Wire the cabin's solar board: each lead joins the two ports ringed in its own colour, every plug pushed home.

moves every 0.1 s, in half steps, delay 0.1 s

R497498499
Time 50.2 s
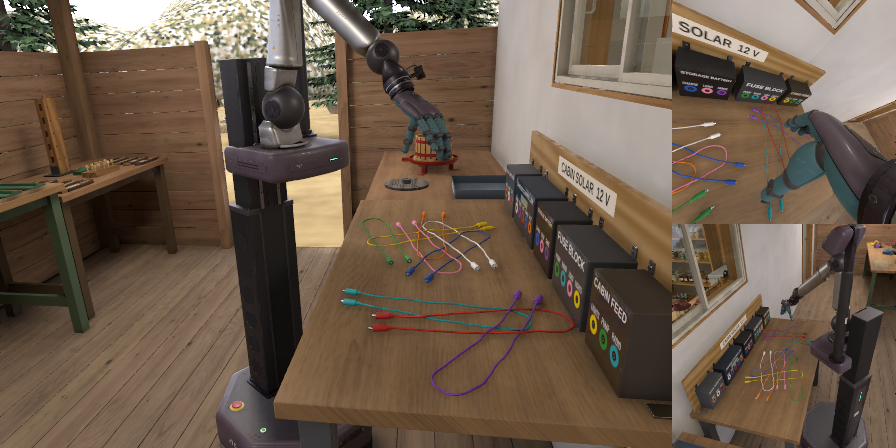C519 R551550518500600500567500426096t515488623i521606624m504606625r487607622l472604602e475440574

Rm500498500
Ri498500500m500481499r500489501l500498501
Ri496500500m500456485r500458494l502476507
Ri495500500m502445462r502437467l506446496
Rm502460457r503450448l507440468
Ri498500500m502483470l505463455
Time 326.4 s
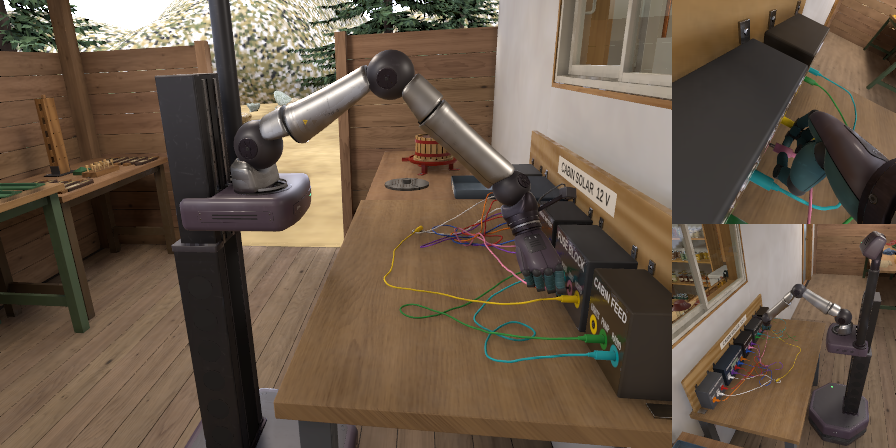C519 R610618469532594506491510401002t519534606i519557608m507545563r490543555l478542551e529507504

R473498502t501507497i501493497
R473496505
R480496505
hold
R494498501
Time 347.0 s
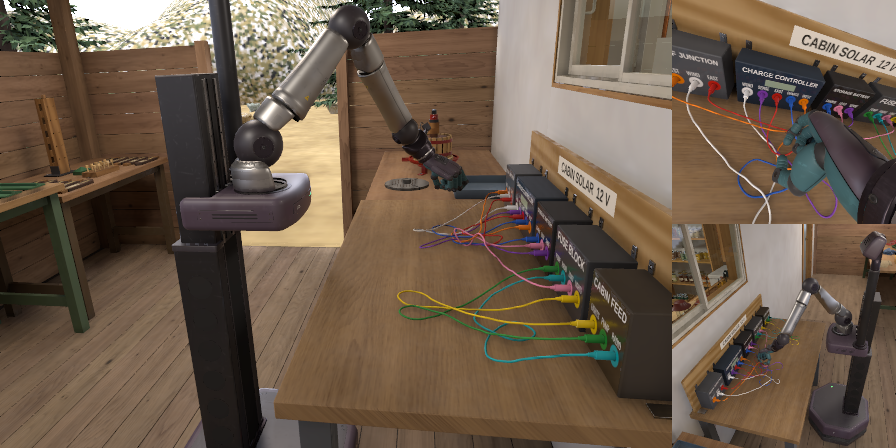C519 R584596596516594530588500452007t517531607i518563608m506543574r490540566l479539560e510480551

hold
R497498499
hold
hold
hold
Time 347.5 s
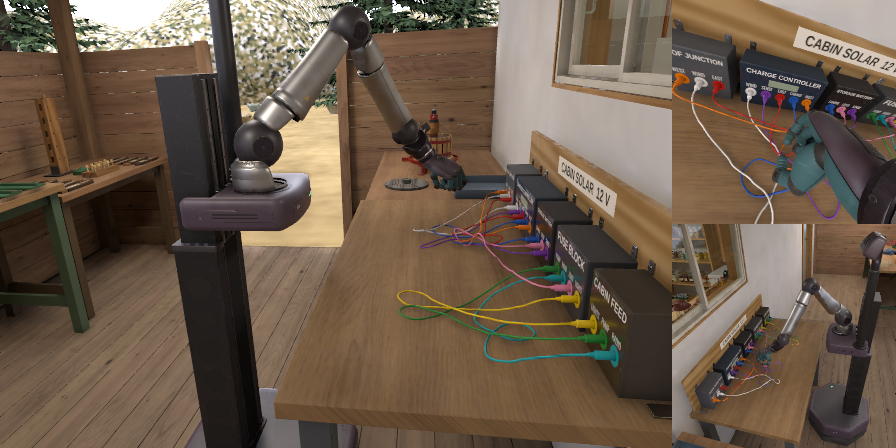C519 R584596597516594530588500453007t517531607i518563608m506543574r490540566l479539560e510481551

hold
R498498497
hold
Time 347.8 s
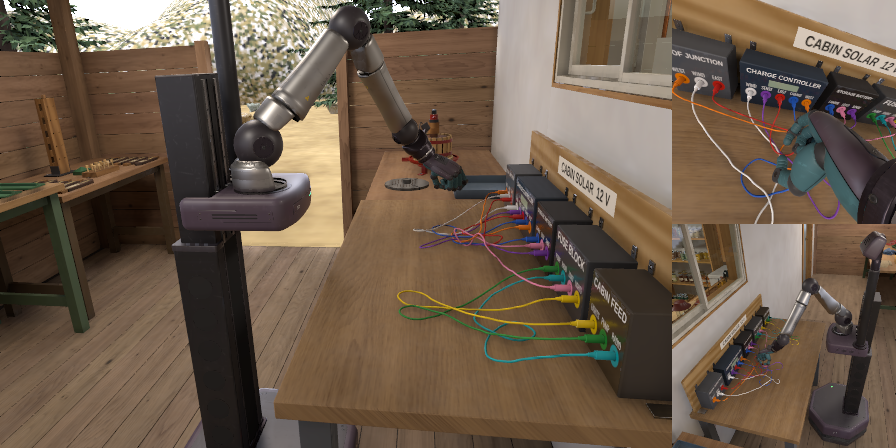C519 R584596597516594530588500453007t517531607i518563608m506543574r490540566l479539560e510481551

hold
R498498497
done
